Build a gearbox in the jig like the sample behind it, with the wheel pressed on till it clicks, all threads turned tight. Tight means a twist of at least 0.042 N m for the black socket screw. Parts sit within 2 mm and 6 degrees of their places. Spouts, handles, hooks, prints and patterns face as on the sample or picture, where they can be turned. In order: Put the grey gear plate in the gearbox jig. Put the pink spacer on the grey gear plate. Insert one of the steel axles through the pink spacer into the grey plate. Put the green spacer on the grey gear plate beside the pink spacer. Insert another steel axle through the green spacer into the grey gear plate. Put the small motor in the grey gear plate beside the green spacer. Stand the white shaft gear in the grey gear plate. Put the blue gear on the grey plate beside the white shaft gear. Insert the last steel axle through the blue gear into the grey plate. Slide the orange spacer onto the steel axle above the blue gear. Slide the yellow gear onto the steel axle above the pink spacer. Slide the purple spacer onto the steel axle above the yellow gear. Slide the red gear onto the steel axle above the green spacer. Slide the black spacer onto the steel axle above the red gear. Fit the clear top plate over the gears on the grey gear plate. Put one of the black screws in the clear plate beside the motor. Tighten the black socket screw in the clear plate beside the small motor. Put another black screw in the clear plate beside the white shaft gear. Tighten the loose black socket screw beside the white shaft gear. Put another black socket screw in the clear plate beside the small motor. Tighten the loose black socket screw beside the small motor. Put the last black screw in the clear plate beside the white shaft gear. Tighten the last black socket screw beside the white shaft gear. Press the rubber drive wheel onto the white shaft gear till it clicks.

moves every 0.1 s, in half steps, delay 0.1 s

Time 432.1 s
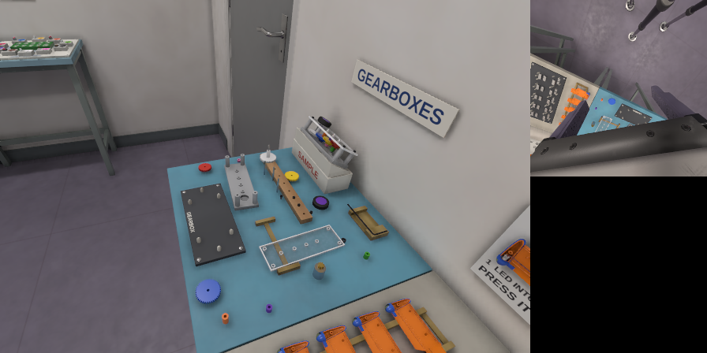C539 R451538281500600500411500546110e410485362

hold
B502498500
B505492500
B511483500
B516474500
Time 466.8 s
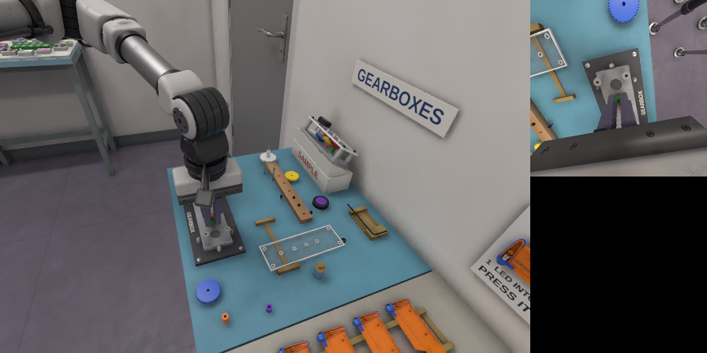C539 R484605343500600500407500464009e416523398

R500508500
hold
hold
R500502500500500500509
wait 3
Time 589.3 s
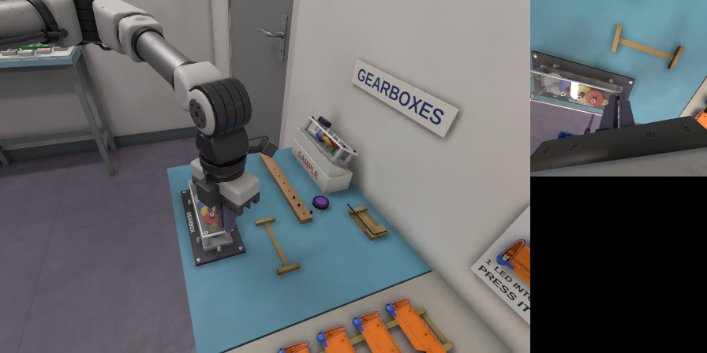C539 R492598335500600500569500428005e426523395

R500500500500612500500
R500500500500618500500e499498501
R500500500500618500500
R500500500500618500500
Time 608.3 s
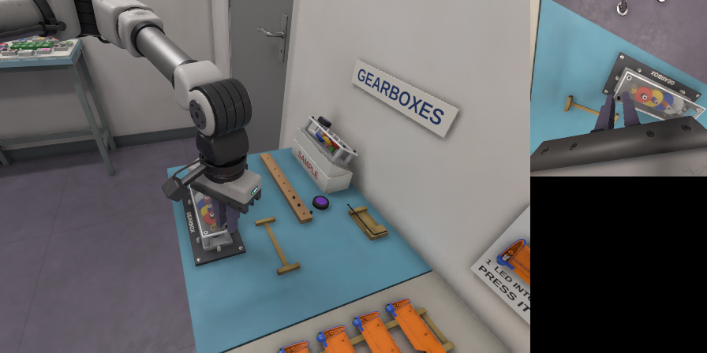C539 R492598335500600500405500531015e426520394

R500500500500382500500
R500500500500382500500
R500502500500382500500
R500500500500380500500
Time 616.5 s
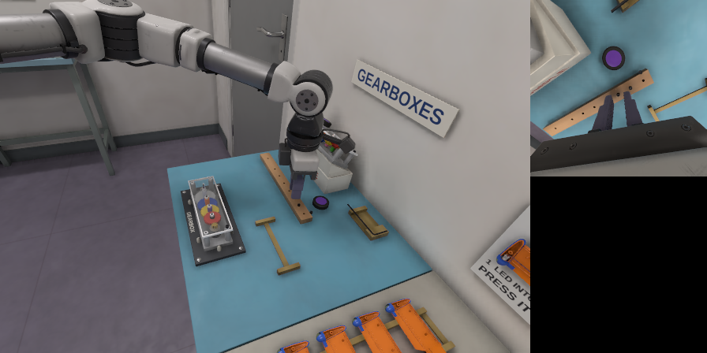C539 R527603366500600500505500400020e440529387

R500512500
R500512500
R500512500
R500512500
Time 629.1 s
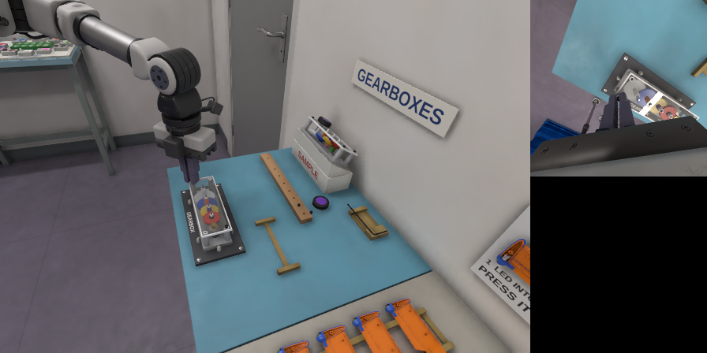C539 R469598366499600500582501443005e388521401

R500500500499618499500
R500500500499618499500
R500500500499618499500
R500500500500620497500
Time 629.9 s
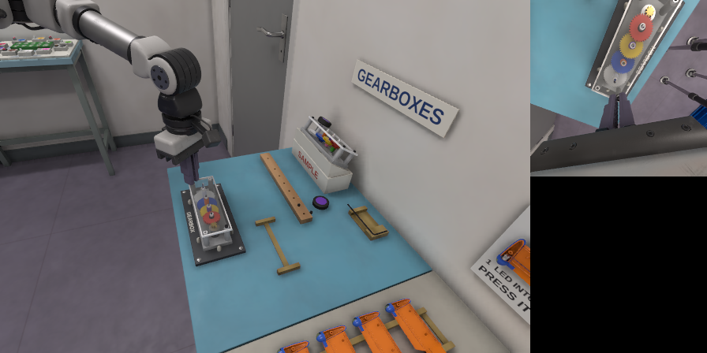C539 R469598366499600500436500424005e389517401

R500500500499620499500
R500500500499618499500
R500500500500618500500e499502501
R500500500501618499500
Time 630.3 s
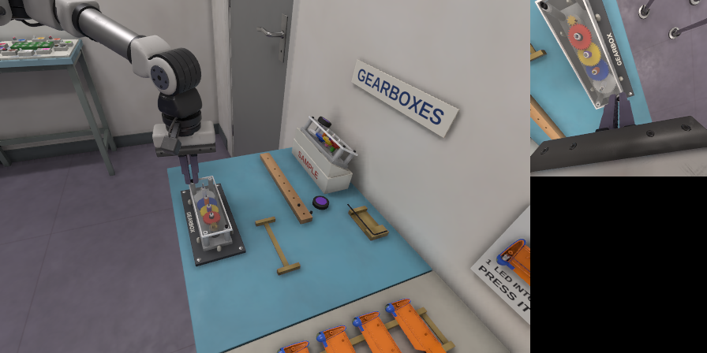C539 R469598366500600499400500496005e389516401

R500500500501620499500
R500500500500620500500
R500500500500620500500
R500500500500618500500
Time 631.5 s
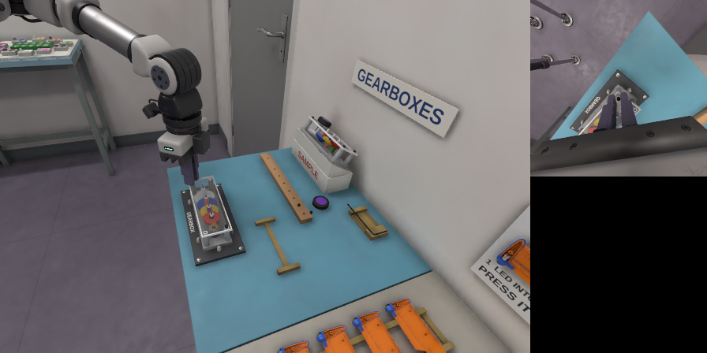C539 R469598366499600499527501596015e389515401

hold
hold
R500500500500454500500
R501500499500408500500
R501500499500382500500
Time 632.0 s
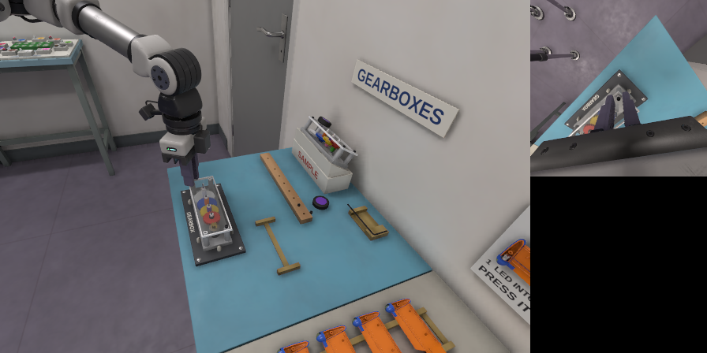C539 R469598366500600499498501600015e389515401

R500500500500382500500
R500500500500380500500
R500500500500380500500e500510500
R500500500499382501500
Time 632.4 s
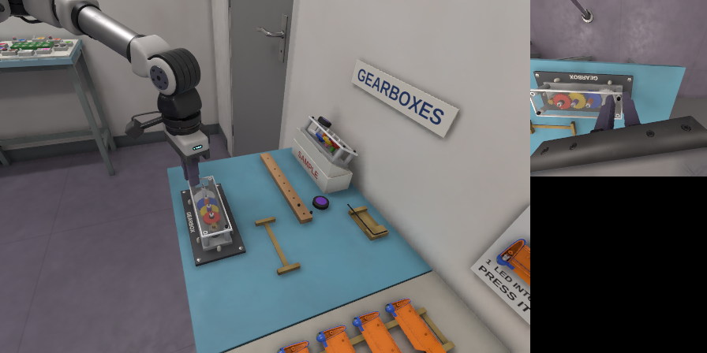C539 R469598366500600500424500565015e389515401

R500500500499382501500
R499500501499380501500
R500500500501386501500
R500500500501412501500
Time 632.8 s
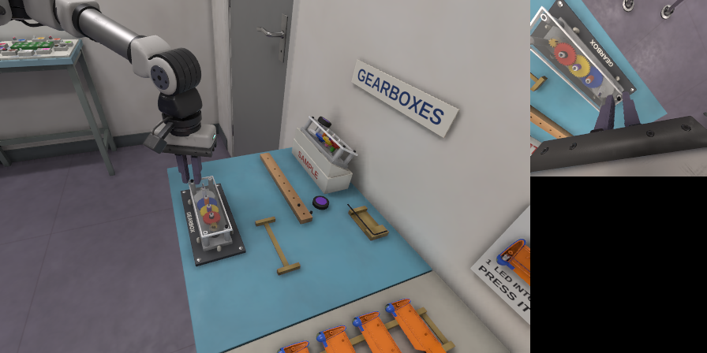C539 R469598366500600499401500489015e389517401

R500500500500440500500
R500500500500456500500
R500500500500460500500
R500500500500462500500
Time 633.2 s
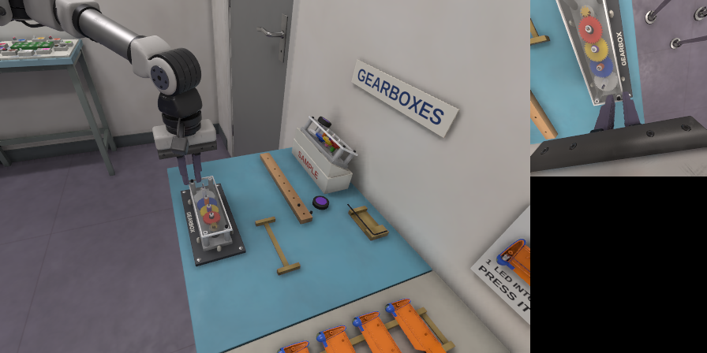C539 R469598366499600500411499454015e389517401

R500500500500456500500
R500500500500432500500
R500500500500402500500e500514500
R500500500500386500500
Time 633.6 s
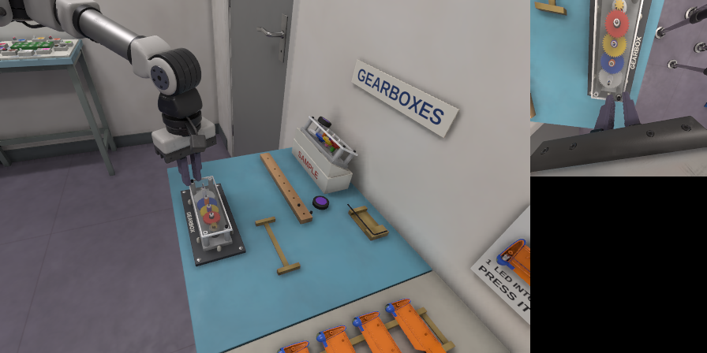C539 R469598366500600500442500419015e388518401

R500500500500382500500
R500500500500382500500
R500500500500380500500
R500500500500380500500
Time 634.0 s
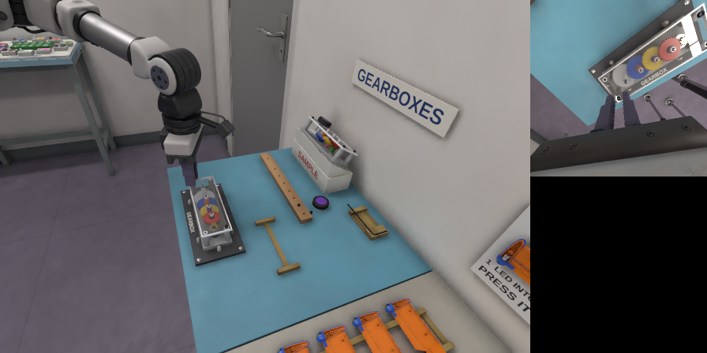C539 R469598366500600500521500402015e388520401

R500500500500380500500
R500500500500382500500
R500500500499382501500
R500500500499382501500
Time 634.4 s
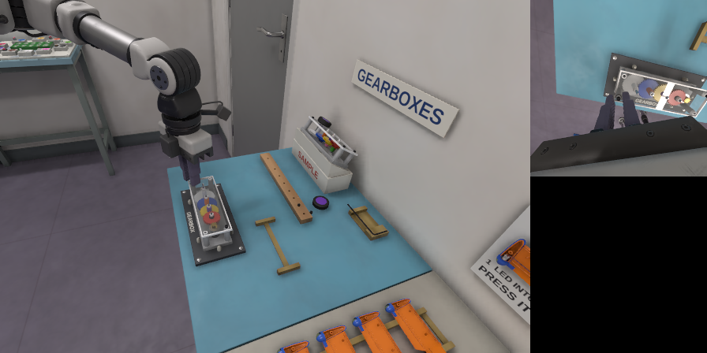C539 R469598366500600499586500449015e387522402

R500500500500380500500
R500500500500380500500
R500500500500386500500
R500500500499412501500
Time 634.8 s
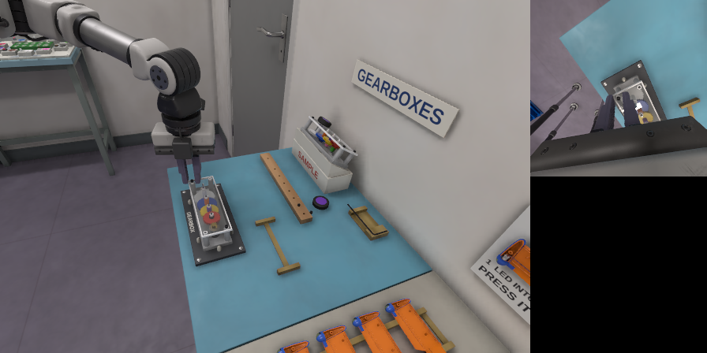C539 R469598366500600499596500529015e387524402

R500500500501440501500
R500500500501456501500
R500500500500462500500
R500500500500462500500
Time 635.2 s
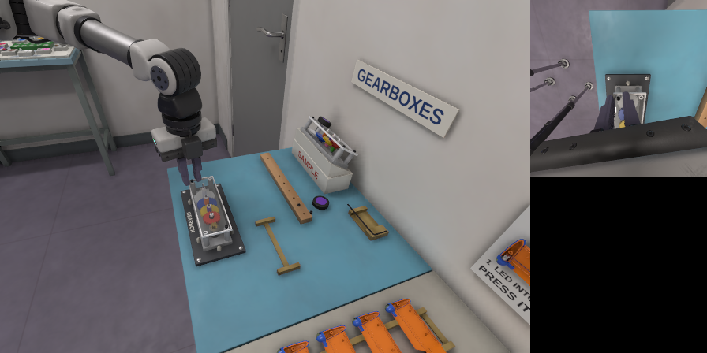C539 R469598366500600500579500561015e387525402

R500500500500464500500
R500500500500476500500
R500500500
hold
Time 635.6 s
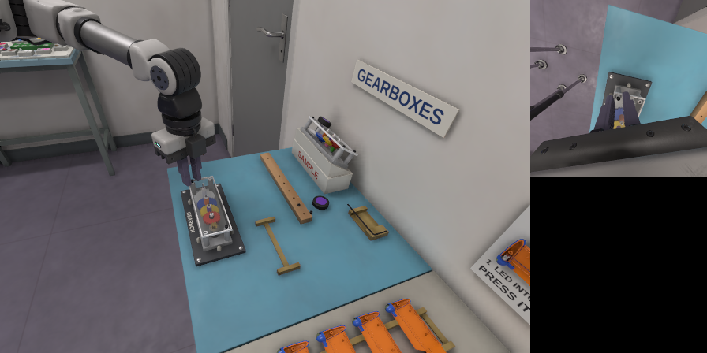C539 R469598366500600500567500574015e387525402

R500500500500500500485
hold
hold
hold
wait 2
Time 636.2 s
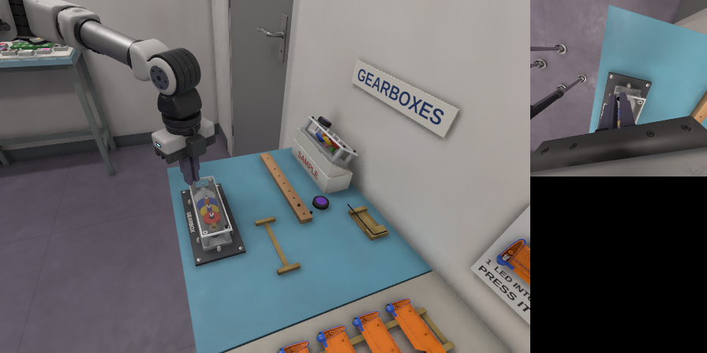C539 R469598366500600500567500574005e387525402

R500500500500508500500
R501500499500546500500
R501500499500590500500
R500500500500614500500e499496501
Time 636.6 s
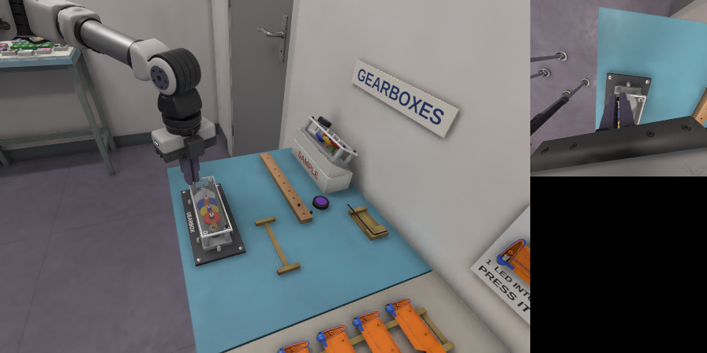C539 R469598366500600500586500551005e387524402

R499500501500618500500
R500500500500618500500
R500500500500618500500
R500500500500620500500
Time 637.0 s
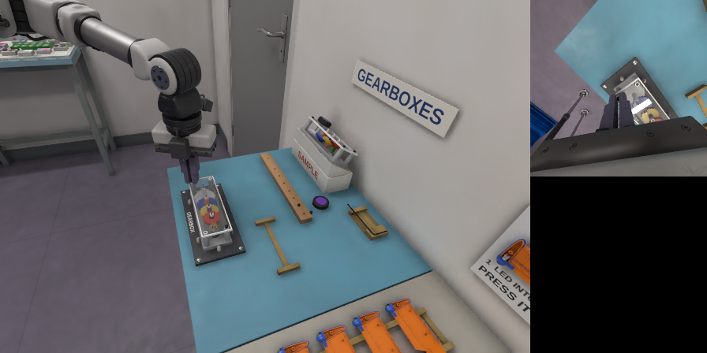C539 R469598366499600500596500471005e388522402

R500500500500620500500
R500500500499620499500
R500500500499618499500
R500500500499618499500
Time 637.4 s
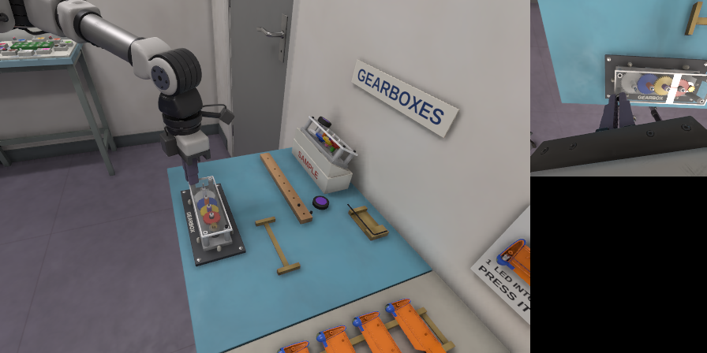C539 R469598366499600500543500410005e388520401

R500500500500618500500e503498500
R500500500500620500500
R500500500499620499500
R500500500499618499500
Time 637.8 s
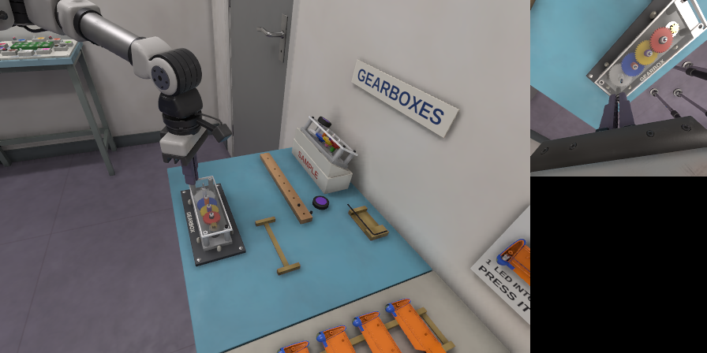C539 R469598366499600500462499408005e388519401

R500500500500618497500
R500500500501618499500
R500500500500620500500e500498500
R500502500500620500500
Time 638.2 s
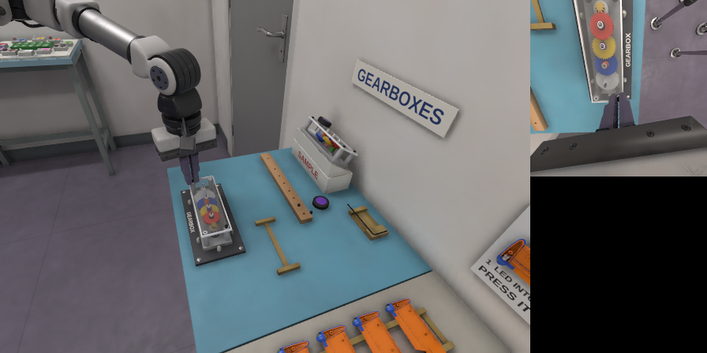C539 R469598366500600500406500466005e389517401

R500500500500618500500
R500500500499618499500
R500502500499620499500
R500500500499620499500
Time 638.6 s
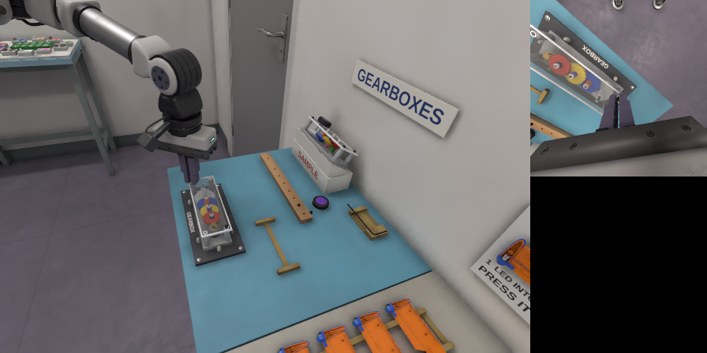C539 R469598366499600499411500546005e389516401

R500500500501618499500
R500500500501618499500
R500500500499620499500
R500500500499620499500
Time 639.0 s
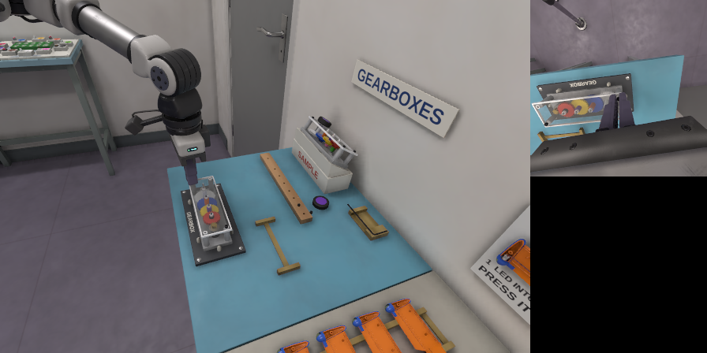C539 R469598366500600500475500597005e389514401

R500500500500610500510e499504501
R500500500500572500500
R501502499500530500500
hold
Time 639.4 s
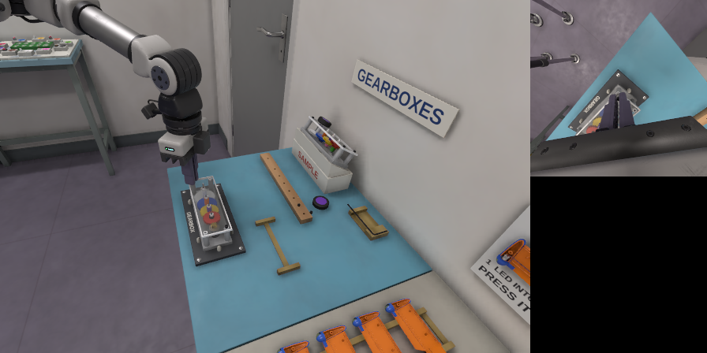C539 R469598366499600500527501596015e389515401

R500500500
hold
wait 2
R500500500500454500500
R500498500500408500500
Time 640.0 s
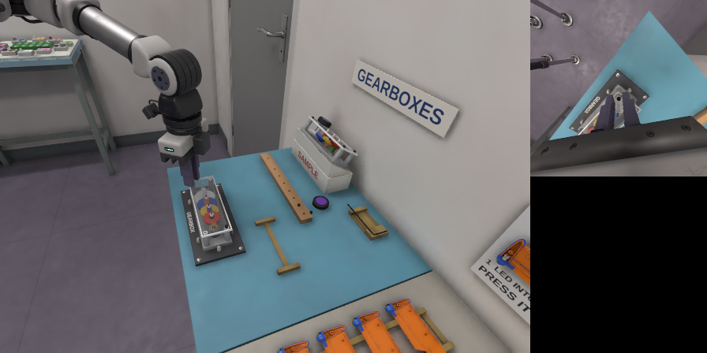C539 R469598366499600500525501597015e389515401

R500498500500384500500
R500500500500382500500
R500500500500380500500
R500500500500380500500
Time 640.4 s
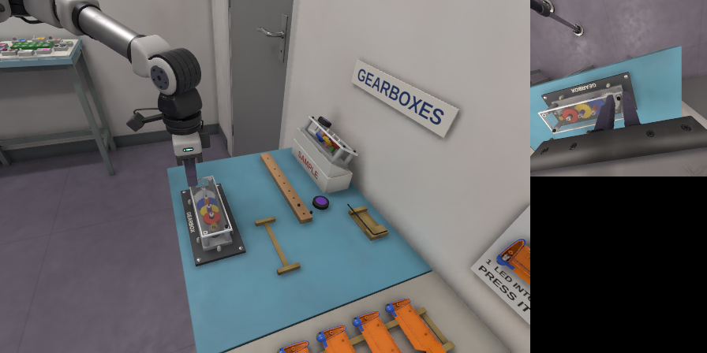C539 R469598366500600500448500586015e389515401

R500500500499382501500
R500500500499382501500
R500500500500382500500
R500500500500382500500
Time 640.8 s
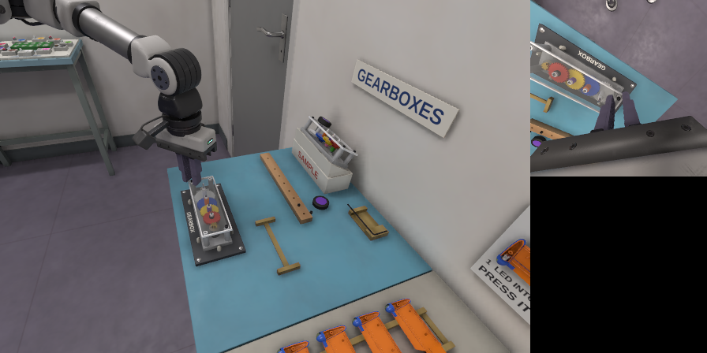C539 R469598366500600499402500519015e389516401

R500500500500380500500
R500500500499380501500
R500500500499382501500
R500500500500382500500e497512500
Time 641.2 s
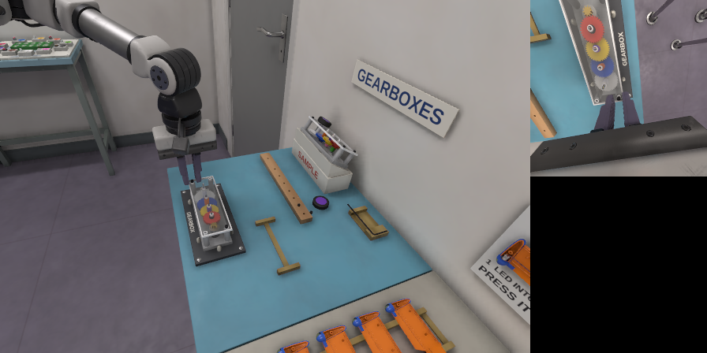C539 R469598366500600499420499441015e388517401

R500500500501382501500
R499500499500382500500
R500500500500380500500
R500500500500380500500
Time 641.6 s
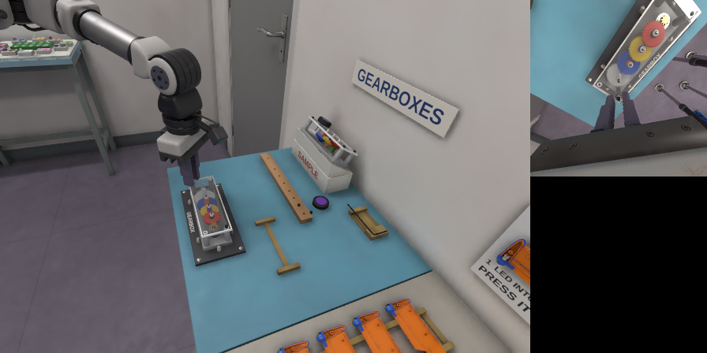C539 R469598366500600500489500401015e388519401

R501500501499382501500
R501500501500382500500
R500500500500382500500
R499500499500386500500e497512500
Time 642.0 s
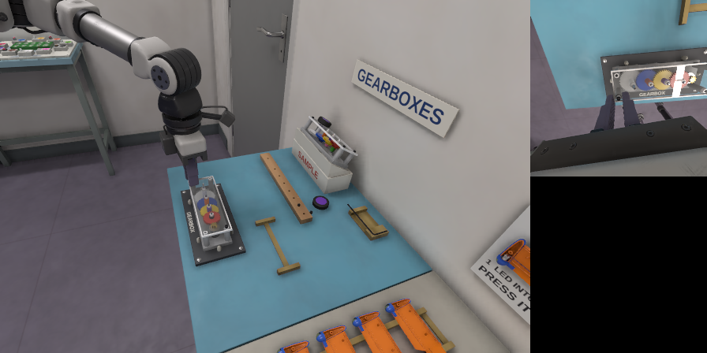C539 R469598366500600500566500425015e388520401

R500500500499412501500
R500500500499440501500
R500500500501456501500
R500500500501460501500
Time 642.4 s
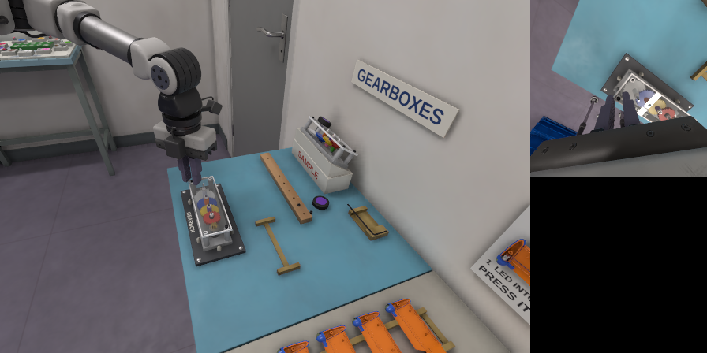C539 R469598366500600499596500472015e387522402

R500500500500462500500
R500500500500456500500
R500500500500430500500
R500500500500402500500
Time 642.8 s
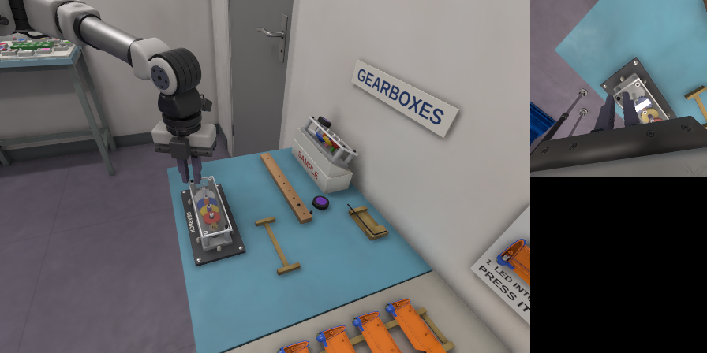C539 R469598366500600500600500503015e387522402

R500500500500386500500
R500500500500390500500
R500500500500428500500
R500500500500470500500
